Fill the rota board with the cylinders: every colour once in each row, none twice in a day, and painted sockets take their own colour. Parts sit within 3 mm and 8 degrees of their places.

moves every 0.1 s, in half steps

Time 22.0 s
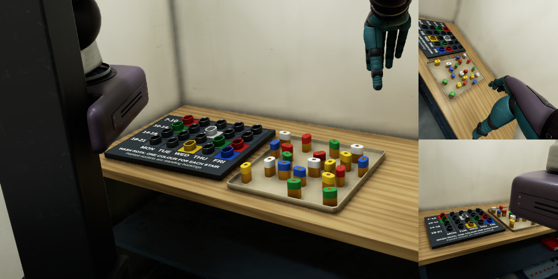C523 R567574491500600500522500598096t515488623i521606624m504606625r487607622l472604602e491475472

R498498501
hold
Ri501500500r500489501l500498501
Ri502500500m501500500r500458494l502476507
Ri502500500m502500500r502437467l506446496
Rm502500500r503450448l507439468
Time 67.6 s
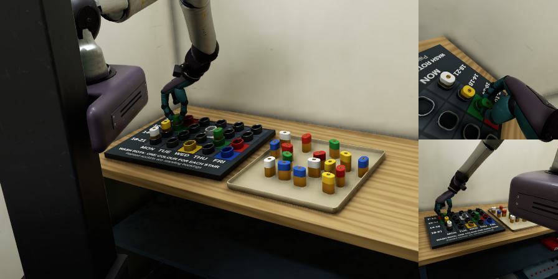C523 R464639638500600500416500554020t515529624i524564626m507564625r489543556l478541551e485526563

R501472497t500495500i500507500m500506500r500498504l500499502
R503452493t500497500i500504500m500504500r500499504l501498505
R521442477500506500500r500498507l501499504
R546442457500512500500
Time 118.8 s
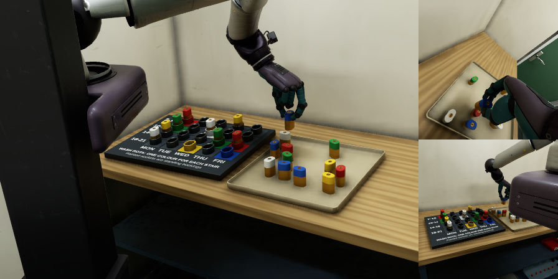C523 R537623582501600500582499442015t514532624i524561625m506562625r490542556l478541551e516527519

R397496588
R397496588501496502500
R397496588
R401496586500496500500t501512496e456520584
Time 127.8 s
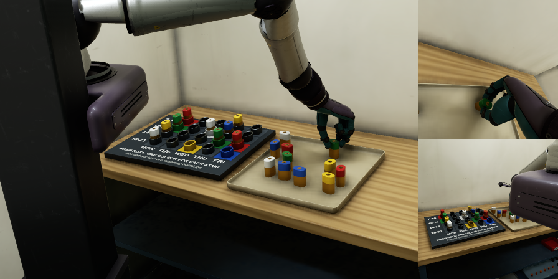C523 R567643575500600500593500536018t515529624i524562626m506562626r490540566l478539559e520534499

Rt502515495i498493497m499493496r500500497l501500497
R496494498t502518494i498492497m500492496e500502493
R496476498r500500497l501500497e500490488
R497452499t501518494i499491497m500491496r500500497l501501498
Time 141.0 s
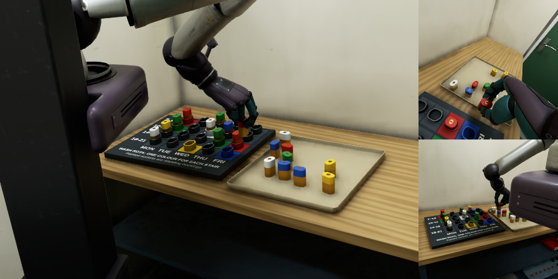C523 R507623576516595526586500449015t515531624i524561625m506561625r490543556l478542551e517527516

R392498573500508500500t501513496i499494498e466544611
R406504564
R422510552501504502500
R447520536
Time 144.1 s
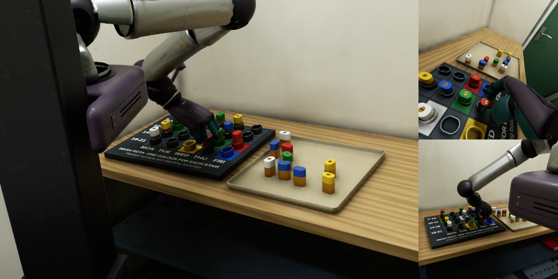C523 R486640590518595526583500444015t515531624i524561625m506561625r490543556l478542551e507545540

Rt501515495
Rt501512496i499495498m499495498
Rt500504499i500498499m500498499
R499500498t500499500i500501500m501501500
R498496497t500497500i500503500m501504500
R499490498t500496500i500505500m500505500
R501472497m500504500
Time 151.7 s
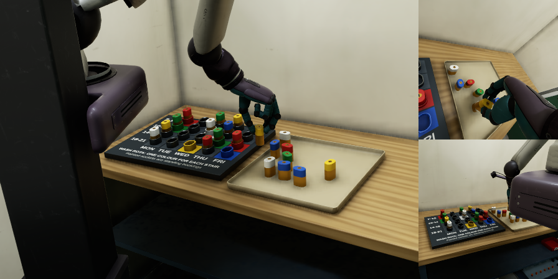C523 R516623562500600501600500503015t515531624i524561625m506561625r490542556l478542551e511501510

R393496589498546501500t501511497i499494498e483548624
R395496588500548500500e474552623
R393498586500548500500e466552618
R393496586500546500500t501510497m499495498e458552614
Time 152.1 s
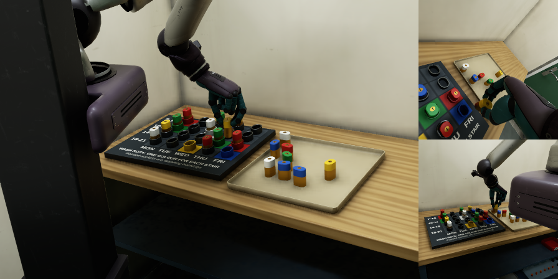C523 R498622578500600500597500475015t515531624i524560625m507561625r490543556l478542551e507510531

R396498587498544501500
R400498585498542501500i499495499
R412504574500534500500
R427510560500524500500
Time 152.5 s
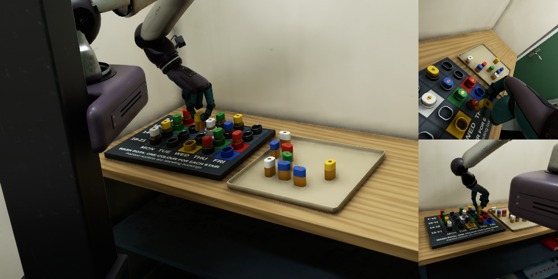C523 R481622593500600500587499451015t515531624i524561626m506561625r490543556l478542551e498518549

R449520539500514500500
R470528524501506502500
R488526510
R497522502
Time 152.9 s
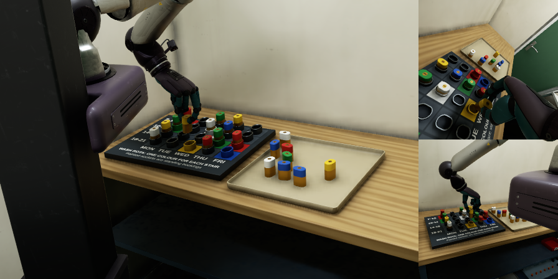C523 R474627599500600499584500446015t515531624i524561626m506561625r490543556l478542551e493524556

hold
hold
hold
Rt500509498
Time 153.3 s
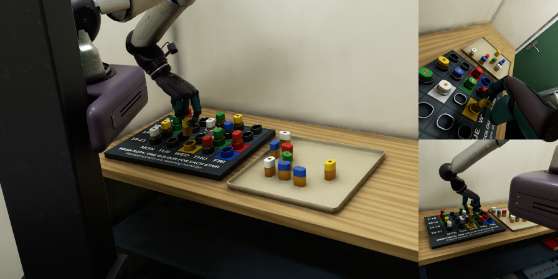C523 R474628599500600500584500446015t515531624i524561626m506561625r490543556l478542551e493525556

hold
hold
Rm500496498
Rt501509498
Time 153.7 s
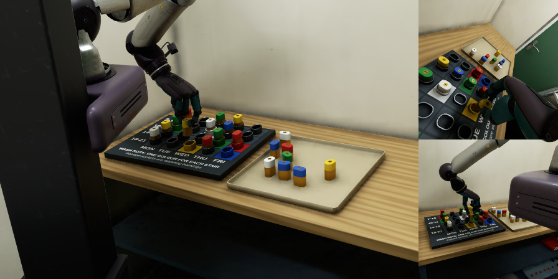C523 R474628599500600500584500446015t514530624i524560626m506561625r490543556l478542551e493525556

R501498497t501508498
hold
Rm500497499
R501498497
hold
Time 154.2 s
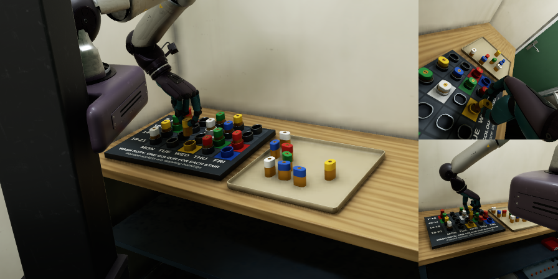C523 R474628599500600500584500446015t514530624i524560626m506561625r490543556l478542551e493525556

hold
R501510497
R501522497500502500500i500496498e499524506
R501530497e500528504
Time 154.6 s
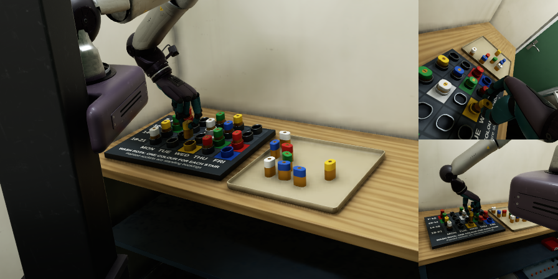C523 R474631599500600500584500445015t514530624i524560625m506561625r490543556l478542551e493526557

R501532497
R502530499t501509498
R499530498t501510497i499495499m500495498
R499528498
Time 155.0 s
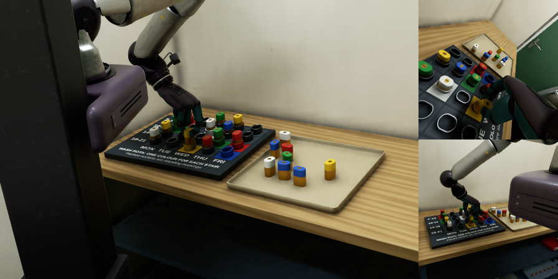C523 R474636599500600500584500445015t514531624i524560625m506561625r490543556l478542551e493530558

R501526497
R501518497
hold
hold
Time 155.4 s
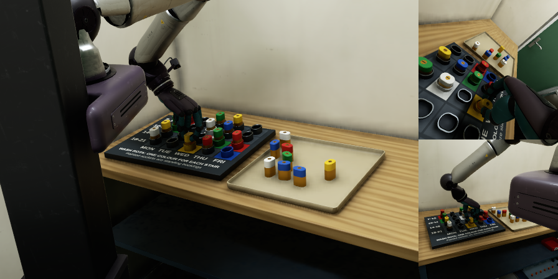C523 R474639599500600500584500445015t514530624i524560625m506561625r490543556l478542551e492532558

Rt501508498i499496499m500497499
R501498497t500503500i500499500m500499500
R501496497t500499500i500501500m500501500
R501490497t500497500i500503500m500503500
R501472497t500495500i500505500m500505500
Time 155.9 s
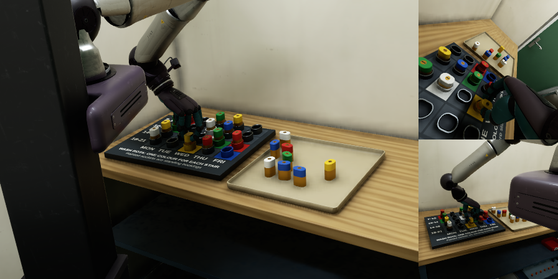C523 R474639599500600500584500445019t514528624i524561625m506562625r490543556l478542551e492532558

R507452496502498499500t501495500i500507500m500506500r500498503l500498504
R529442482500488500500t501498500r500497504l500499503
R556444465500476500500r500498507l501498506
R581458449500466500500t500501500e551442428
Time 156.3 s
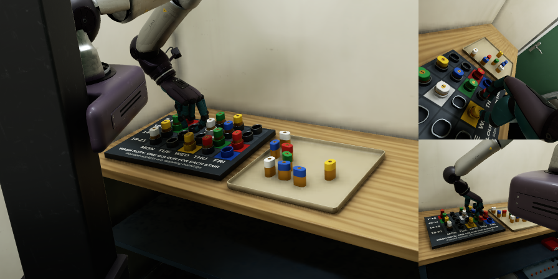C523 R478630596500600500587500450029t515524624i524568625m506568625r490540561l478540555e496524554

R596476439500458500500r500500504l500500503
R604490432500454500500r500500502l500500502
R606496431500454500500r500500502l500500502
R607498433500454500500e541454403
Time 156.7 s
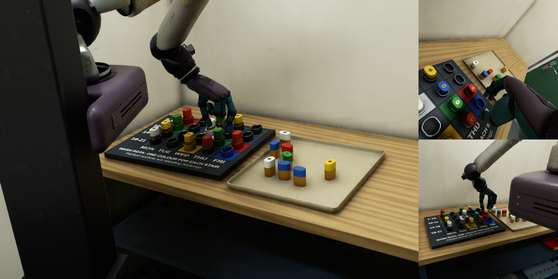C523 R496627586500600500597500475028t515525624i524568625m506568625r490540565l478539559e505514538

R605498434499454498500r500500501e537458401
R607498433499454498500e530460398
R606498431500454500500e523462398
R604500432500454500500e519466396
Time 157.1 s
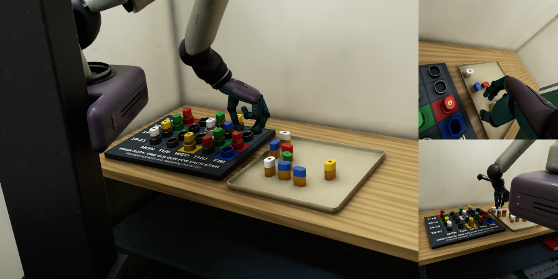C523 R515627575500600499600500503028t515525624i524568625m506568625r490540566l478539559e511507521

R602502436502456499500
R589512442502464499500
R572522452502474499500
R546532468
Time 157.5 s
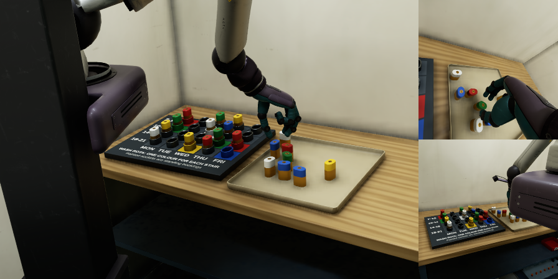C523 R532629565500600500597500525028t515525624i524568625m506568625r490540566l478539559e513504506

R526536481e515534483
R511530491e512530493
R502522496e510524496
Re504514500
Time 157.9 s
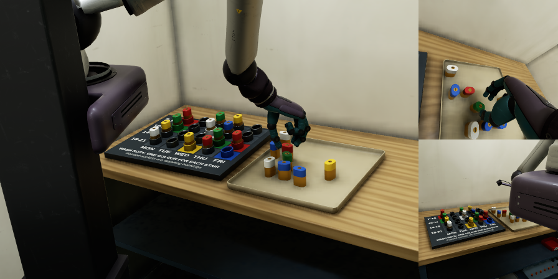C523 R535635562500600500596500528028t515525624i524568625m506568625r490540566l478539559e515509504

R497504499
hold
hold
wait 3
R496498500
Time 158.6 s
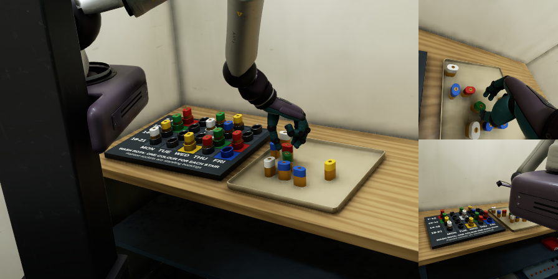C523 R535636562500600500596500528028t515525624i524568625m506568625r490540566l478539559e516510504

hold
hold
hold
hold
R498510497
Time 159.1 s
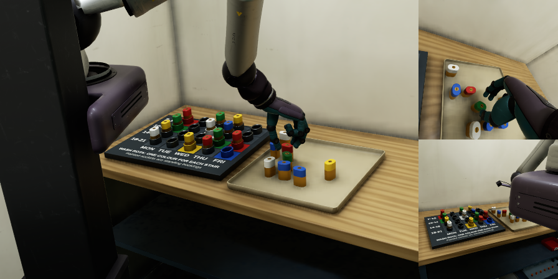C523 R535636563500600500596500528028t515525624i524568625m506568625r490540566l478539559e516510504

R498520497
R499528498
R497528499
R497524499
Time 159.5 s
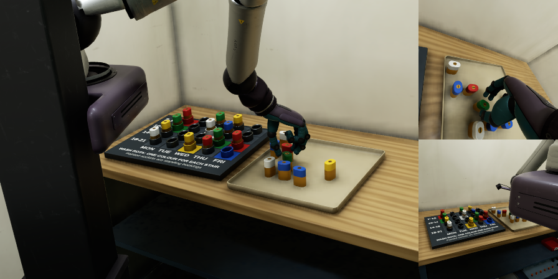C523 R535640563500600500596500528028t515525624i524568625m506568625r490540566l478539559e517514505

R497518499
R499512498
R499504498
hold
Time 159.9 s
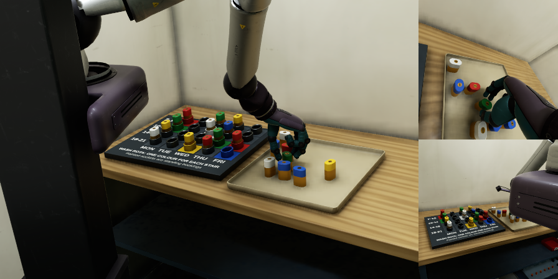C523 R535642563500600500596500528028t515525624i524568625m506568625r490540566l478539559e517516506

hold
Rt500506500i500495500m500495500
hold
Ri500494500m500495500
Ri499498500m500498500
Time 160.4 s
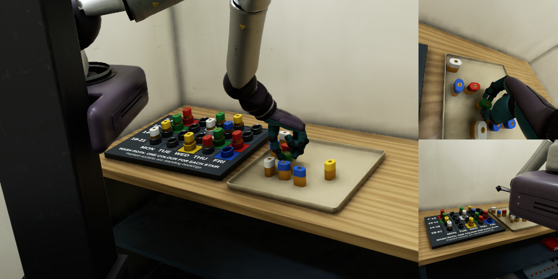C523 R535642563500600500596500528018t515530625i524563626m506563625r490540566l478539559e517516506

Rt500506498i499497499m500497499
Rt501514496i499494498m500494498r500500497l501500498
R499496498t502519493i499491497m499491496
R499478498t502517494r500500497l501500497e496480493
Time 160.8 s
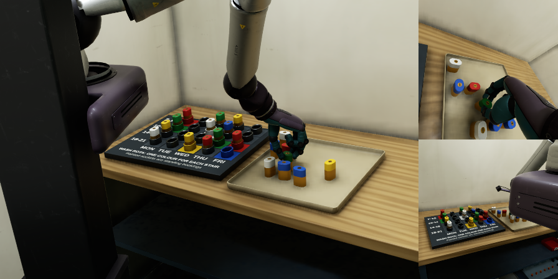C523 R535642563500600500596500528014t515533624i524562625m506562625r490540563l479539557e517516506

R497454499i498490497m499491496r500500497e490462492
R492426503500502500500r500500497l500500498e481436493
R483410506500504500500r500500497l500500498e472420501
R457414522500514500500r500500497l500501498e469428522
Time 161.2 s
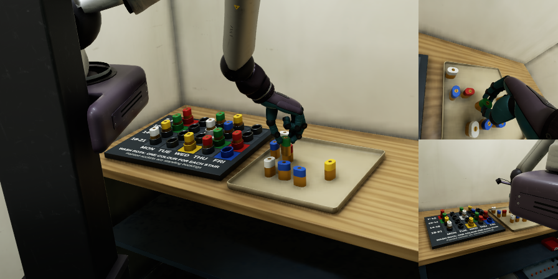C523 R534630563500600500597500526014t515532624i523562625m506562625r490540560l479539555e515507504

R430430539500526500500e470450547
R406456554498534501500t501516495i499491497m500492497r500501497l500501498e476482574
R395474562498538501500e480502588
R388488566498538501500e480522600
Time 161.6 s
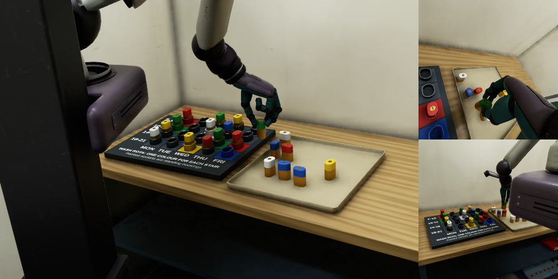C523 R518622573500600500600500506014t515532624i524562625m506562625r490541557l479541552e510501515

R385494565500538500500t501515495r499501499l500501498e476532605
R385496565500538500500i499492498e472540605
R387496564500538500500t501514496m500493497r499502499e465542605
R387496564500538500500e460542601
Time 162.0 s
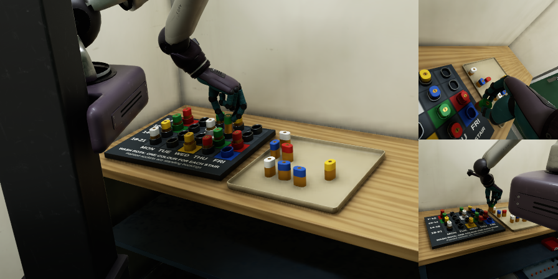C523 R498622585500600500598500483015t515532624i524561625m506562625r490542556l478542551e505507533

R388496566500538500500e452546601
R388496566500540500500t501513496i499493497e448546597
R388496566498538501500m500494497e445544589
R390498562498538501500t501512497i499494498e440548585
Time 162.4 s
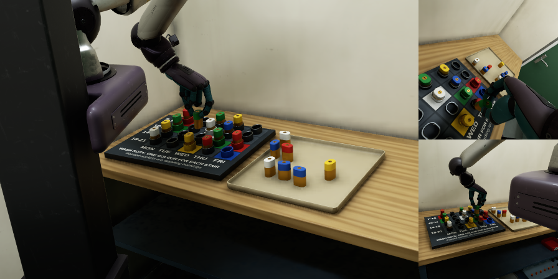C523 R479622596500600500592500460015t515532624i524561625m506562625r490543556l478542551e497515550

R395500559500534500500t501513496
R412506551500526500500t501514496m499493497
R428512540500516500500
R453520527501508502500
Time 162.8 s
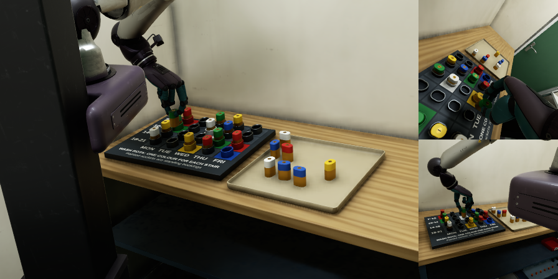C523 R464623605501600499585499447015t514532624i524561625m506562625r490543556l478542551e486522562

R472526515
R489526505
R496518500
R499510498
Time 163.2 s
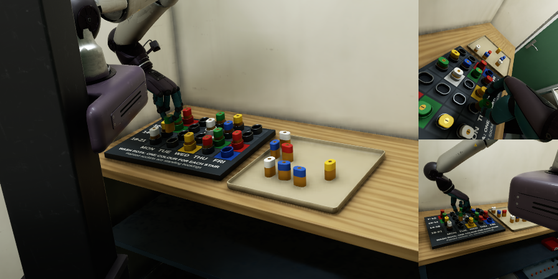C523 R461627607500600500584500446015t514532624i524561625m506562625r490543556l478542551e483526565

hold
Rt502513496m500494498
hold
hold
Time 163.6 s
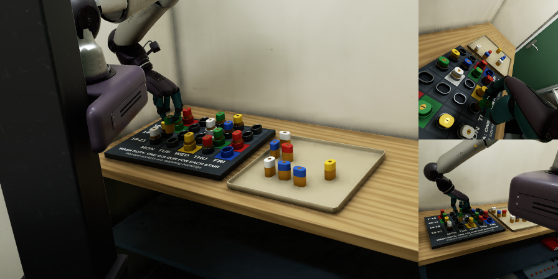C523 R461628607500600500584500446015t515532624i524561625m506562625r490543556l478542551e483526565

hold
R502498499
R503498498
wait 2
Rt501512497
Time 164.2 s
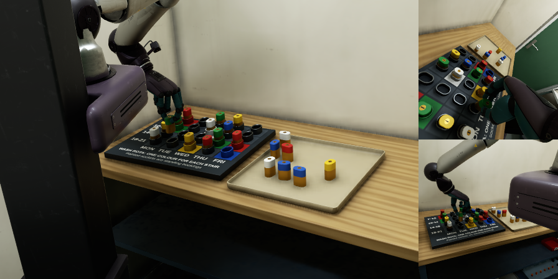C523 R461628607500600500584500446015t515532624i524561625m506562625r490543556l478542551e483526565

R501498497
hold
R501500497
R501510497500504500500
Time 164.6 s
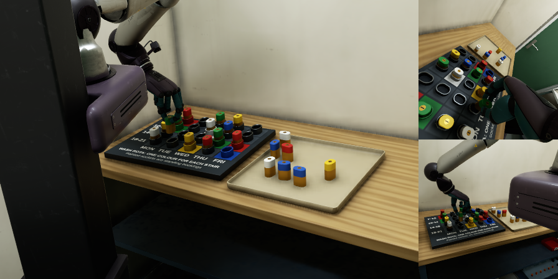C523 R461628607500600500584500446015t515532624i524561625m506562625r490543556l478542551e484526565

R502522499500506500500t501511497i499495498
R502530499t501510497m500495498
R501534497
R499532498
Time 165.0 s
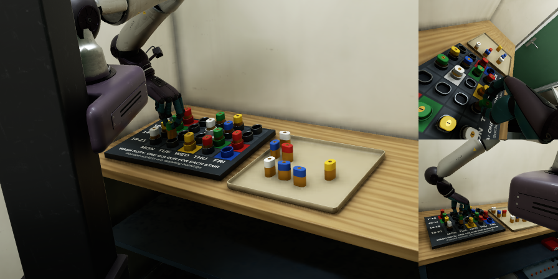C523 R462633607500600500583500444015t515532624i524561625m506562625r490543556l478542551e483530566

R499530498t502512497m500494498
R499528498
R501526497t502513496i499494498
R501518497t501512496m499494497
